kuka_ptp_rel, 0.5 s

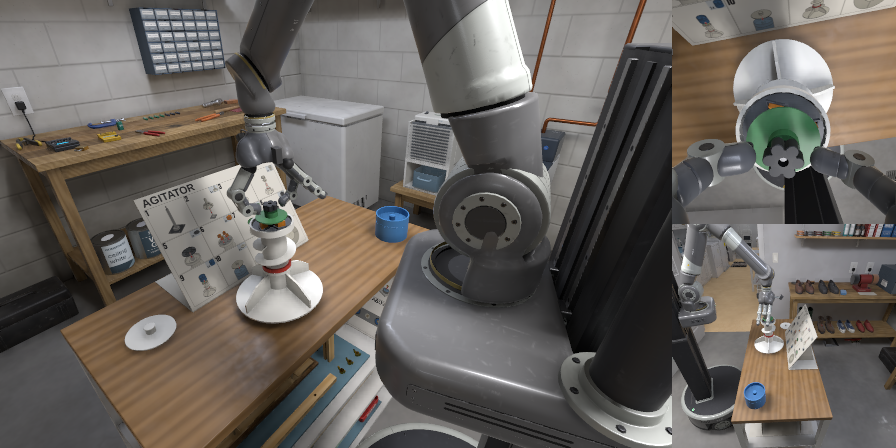R joints 8 17 -16 118 -8 54 80, 486 -168 261, 0 0 -100, -52 -86 0, 44, tips 0 -35 158, 30 124 158, 0 32 160, -30 121 160. Torso joints 795. Base. Camera 104 422 605, 31 -81 -49, -94 -35 -1

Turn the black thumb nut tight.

PTP_REL {A1 8.07, A2 0.00, A3 9.12, A4 -0.47, A5 -3.75, A6 0.21, A7 -52.17}
GRIP(40.4)
SET_thumb({thumb_x 0.0, thumb_y 0.8, thumb_z -0.1})
SET_middle({middle_x 0.0, middle_y 1.8, middle_z 1.5})
SET_ring({ring_x 0.0, ring_y 0.9, ring_z -0.5})
